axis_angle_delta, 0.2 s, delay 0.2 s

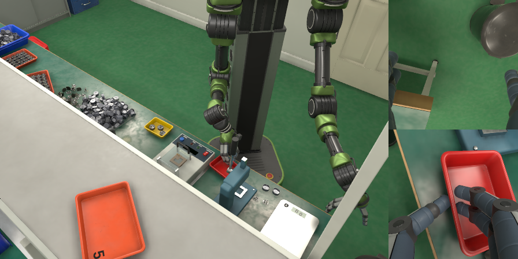R 412 -207 22, 67 5 -74, 45 -82 36, 4, tips 0 -12 145, 12 10 147, -12 8 147. L 716 222 -16, 4 -1 -100, 54 84 1, 126, tips 0 75 145, 12 -74 147, -12 -74 147. Camera 1343 -483 1201, -70 8 -71, 11 99 0

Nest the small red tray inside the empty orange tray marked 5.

right position: 0.2 0.1 2.1; gripper: 0.0; thumb: 0.0 0.5 -0.2; index: 0.0 -0.4 -0.2; middle: 0.0 -0.5 -0.2
left position: 0.0 0.0 0.0; rotation: -0.09 -1.00 0.03 0.1
